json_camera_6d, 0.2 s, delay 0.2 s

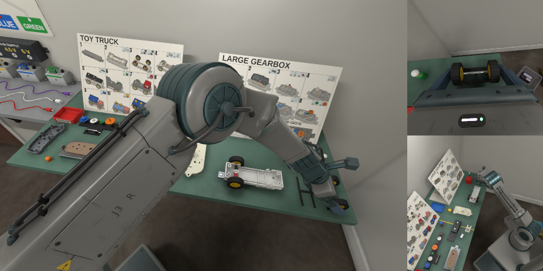R 406 177 567, 70 56 44, -16 73 -66, 110. Camera 550, 5 -66 -75
{"arm": {"position": [0.406, 0.177, 0.567], "rotation": [0.694, -0.393, -0.603, -0.161, 0.731, -0.663], "gripper": 0.110}}

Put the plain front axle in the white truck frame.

{"arm": {"position": [0.408, 0.179, 0.569], "rotation": [0.694, -0.393, -0.603, -0.160, 0.732, -0.662], "gripper": 0.110}}
